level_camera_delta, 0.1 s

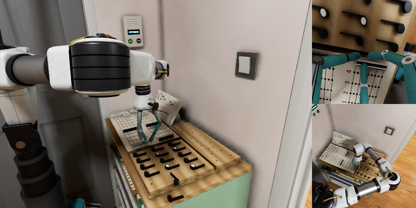R -59 404 683, 0 100 -2, -100 0 -9, 17, tips 0 -15 200, 13 8 199, -13 8 200. Base. Camera 1249, -2 34 94, 100 5 0

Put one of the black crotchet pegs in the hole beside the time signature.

R515500492500430501500t500500500i500500500m500500500 B500500500
